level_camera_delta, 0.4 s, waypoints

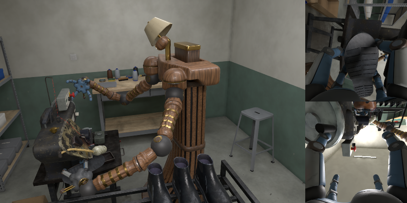R -595 560 1768, 11 0 -99, 72 -70 7, 195, tips 0 -108 180, 110 0 179, 0 110 179, -110 0 179. L -485 895 1168, -48 32 81, -77 -60 -22, 96, tips 0 77 178, 39 -7 178, 2 -38 178, -75 12 178. Base. Camera 1823, -1 36 93, 100 4 0

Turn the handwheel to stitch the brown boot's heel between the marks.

R485582497500499497500t500498499i500500500 L502499501499501500485t502465494i462528476m478541475r539465491 B501500500
